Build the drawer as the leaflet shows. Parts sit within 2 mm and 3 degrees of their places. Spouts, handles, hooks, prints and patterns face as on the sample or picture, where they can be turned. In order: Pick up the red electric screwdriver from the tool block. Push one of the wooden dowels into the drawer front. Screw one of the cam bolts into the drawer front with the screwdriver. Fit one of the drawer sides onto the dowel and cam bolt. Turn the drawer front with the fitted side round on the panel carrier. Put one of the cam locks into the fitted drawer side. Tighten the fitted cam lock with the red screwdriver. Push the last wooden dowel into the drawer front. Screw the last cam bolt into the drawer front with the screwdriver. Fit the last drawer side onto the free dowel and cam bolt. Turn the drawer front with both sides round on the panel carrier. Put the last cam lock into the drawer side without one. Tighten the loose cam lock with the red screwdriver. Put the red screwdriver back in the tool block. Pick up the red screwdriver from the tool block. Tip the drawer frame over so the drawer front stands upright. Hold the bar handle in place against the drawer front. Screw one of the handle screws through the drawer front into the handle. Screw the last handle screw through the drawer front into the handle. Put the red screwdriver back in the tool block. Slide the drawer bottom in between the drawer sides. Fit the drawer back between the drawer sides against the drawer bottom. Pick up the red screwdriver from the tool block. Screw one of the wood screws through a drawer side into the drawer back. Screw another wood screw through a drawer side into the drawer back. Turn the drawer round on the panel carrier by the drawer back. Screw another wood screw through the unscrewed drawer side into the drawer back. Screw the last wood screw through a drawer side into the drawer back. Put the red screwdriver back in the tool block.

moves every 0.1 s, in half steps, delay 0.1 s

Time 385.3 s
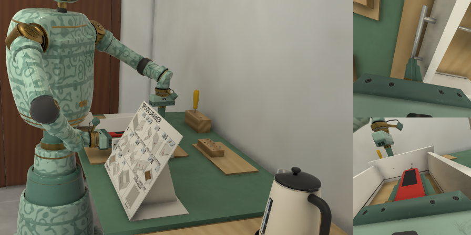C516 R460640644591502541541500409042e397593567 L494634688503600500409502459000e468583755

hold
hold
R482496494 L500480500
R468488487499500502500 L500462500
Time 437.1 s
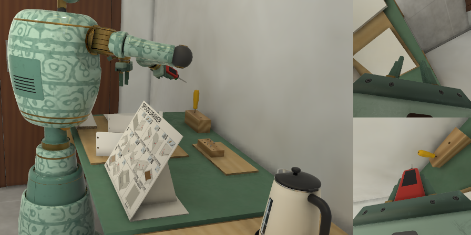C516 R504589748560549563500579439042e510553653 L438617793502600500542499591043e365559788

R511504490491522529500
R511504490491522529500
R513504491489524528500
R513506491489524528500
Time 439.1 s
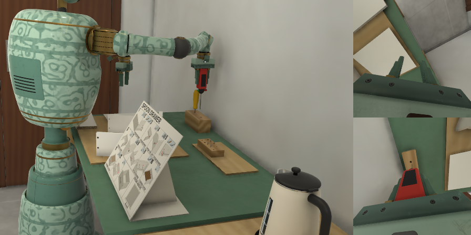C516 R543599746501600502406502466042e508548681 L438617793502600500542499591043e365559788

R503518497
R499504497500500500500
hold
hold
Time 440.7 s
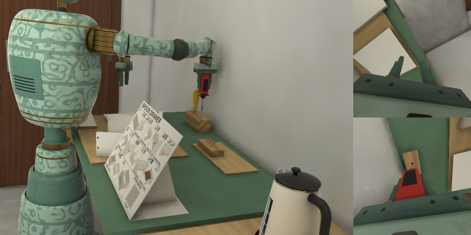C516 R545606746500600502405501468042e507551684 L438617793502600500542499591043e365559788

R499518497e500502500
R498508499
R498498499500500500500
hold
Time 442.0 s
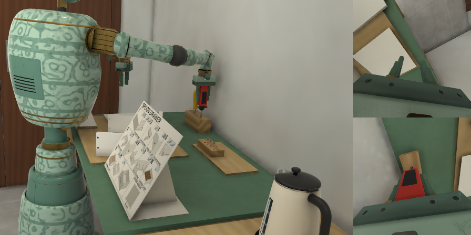C516 R544622746500600501405500468042e505558685 L438617793502600500542499591043e365559788

R498502499
hold
hold
R498498499500500500526
hold
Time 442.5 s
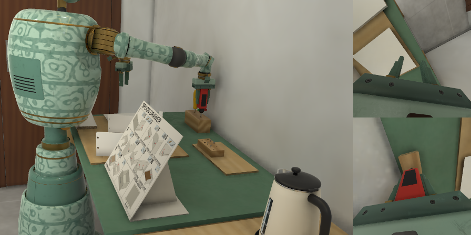C516 R544624746500600501405501468044e505559686 L438617793502600500542499591043e365559788

hold
R500500500
hold
hold
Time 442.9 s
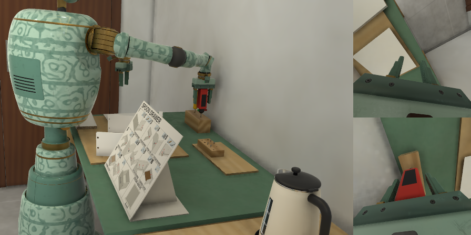C516 R544624747500600501405500468068e505559686 L438617793502600500542499591043e365559788

hold
R499478497
R499458497
R501438498
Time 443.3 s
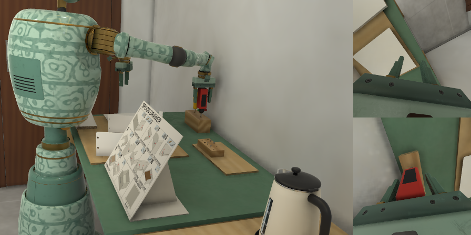C516 R544620746500600501405501468068e506557685 L438617793502600500542499591043e365559788

R498426499
R500424500
R498432499
R498446499
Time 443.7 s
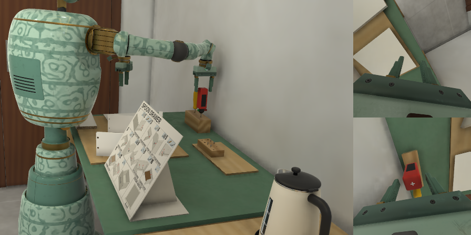C516 R544605746500600502405501468068e507551683 L438617793502600500542499591043e365559788

R499462497
R501480498
hold
R500498500
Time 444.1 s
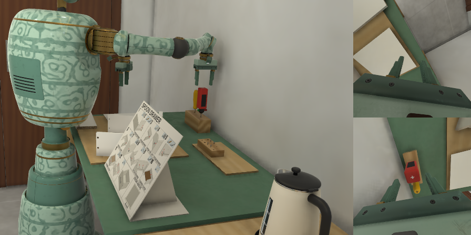C516 R544600746500600501405501468068e507548683 L438617793502600500542499591043e365559788

hold
R497498501
R491498505e500492500
R473496516498498499500e499488506
R447496533e497490512
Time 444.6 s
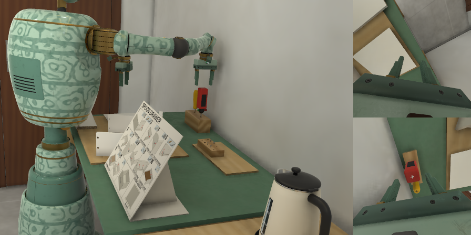C516 R543600747500600501405500468068e507547684 L438617793502600500542499591043e365559788

R417496547497496501500e494490522
R388498552496494500500e493486525
R365502546491494500500e489480528
R343508529487494500500e487478529
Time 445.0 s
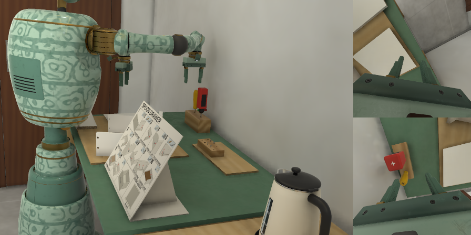C516 R527599756501600499406500465068e506545687 L438617793502600500542499591043e365559788

R331516504483494499500e486472531
R329522474478496499500e484470530
R333528443473498496500e481474536
R351528416470500493500e481470531
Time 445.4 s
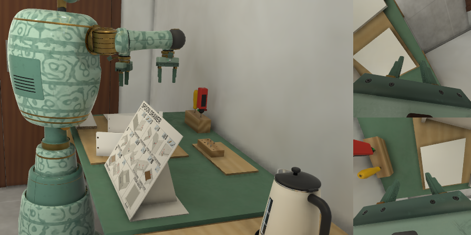C516 R493603757502599487408497462068e503540693 L438617793502600500542499591043e365559788

R377526395469502490500
R401518384468502488500
R428512383471504487500
R450506393474504486500
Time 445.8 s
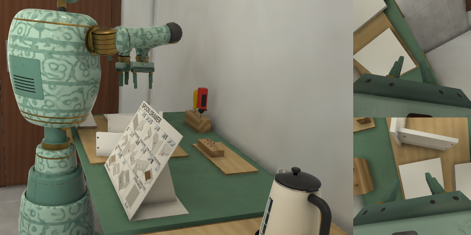C516 R464609733512592463407497463068e499533700 L438617793502600500542499591043e365559788

R468500412479504488500
R479498440484502492500
R488498468491502496500
R496498489
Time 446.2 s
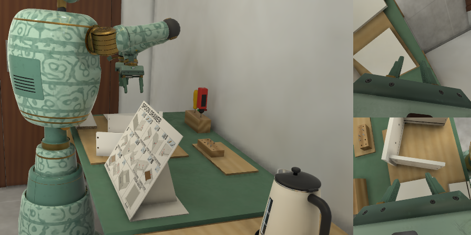C516 R458609718518586452406500466068e497530702 L438617793502600500542499591043e365559788

hold
hold
hold
R498518499500500500507 L495508497500508500500
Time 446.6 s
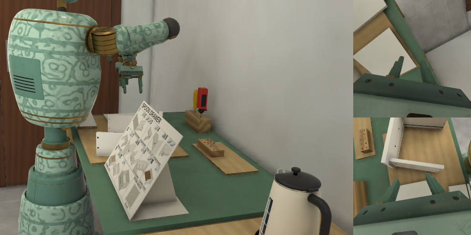C516 R458609717518585451406500466068e497530702 L438617793502600500542499591043e365559788

R498538499500500500518 L490518493500516500500
R500556500 L486528491500524500500
R501570498500500500514 L484534491500530500500
R499580497 L481540489499536502500
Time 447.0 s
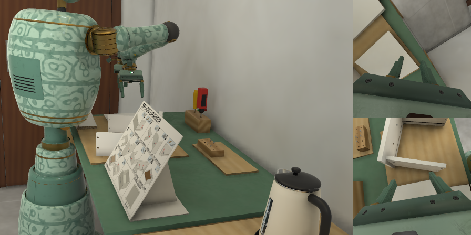C516 R457616717518585450406500466086e496535704 L436621792502600500551499586043e363562788

R498584499502498501500 L479542488499538502540
R498578499 L478544485500540500540
R498566499 L477544487500540500540
R498548499 L479544488502540501516
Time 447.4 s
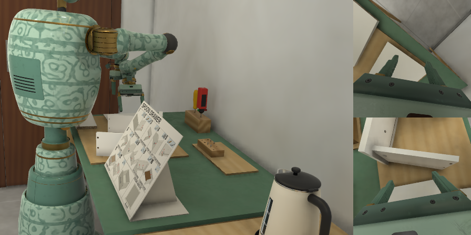C516 R457634717518585450406500466100e495548706 L432630790501600499573500568083e360568788

R500534500 L479542488502538501500
R500518500 L481538489499534502500
L484532491499528502500
L488524492500522500500
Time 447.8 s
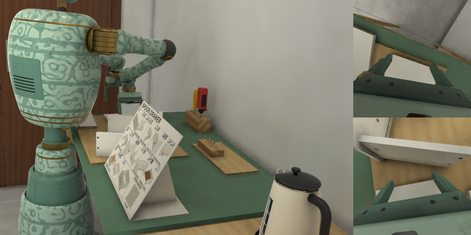C516 R457642717518585451406500466100e494554707 L427640787500600500590500543099e356575787

L490518493500514500500
L495510497500508500500
hold
hold
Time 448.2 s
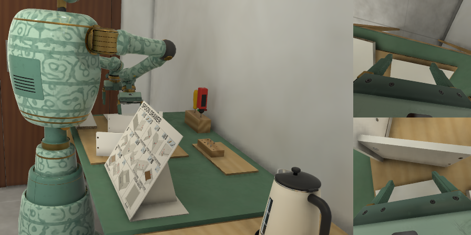C516 R457642717518585451406500465100e494554707 L426643786500600500594500534099e355577786

hold
hold
R501520498
R501538498
R503544499500502500500
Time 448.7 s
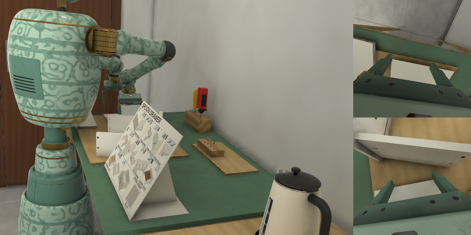C516 R457645717518585451406500466100e494556707 L426643786500600500594500534099e355577786

R503542499
R501534498500500500500
R498524499
R497512507
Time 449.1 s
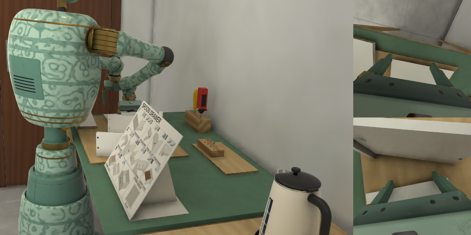C516 R458653716518585450406500466100e492562707 L426643786500600500594500534099e355577786

R494506513
R492502516
R492500516
R497494507
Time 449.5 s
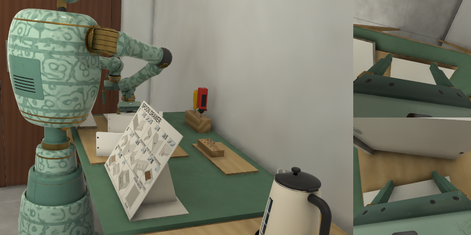C516 R456654720518585450406500466100e490564709 L426643786500600500594500534099e355577786

R501486498
R502472492504500502500
R501462489507500503500
R498468490517500506500
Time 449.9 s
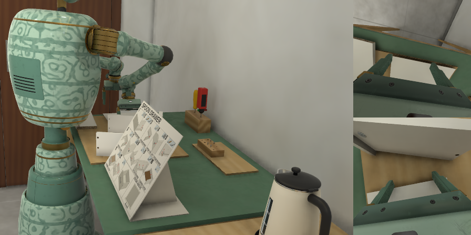C516 R457649719517587453406499466100e493560707 L426643786500600500594500534099e355577786

R492482490524500509500
R489488491530502512500e538500441
R488488492534500513500
R487488490534500511500
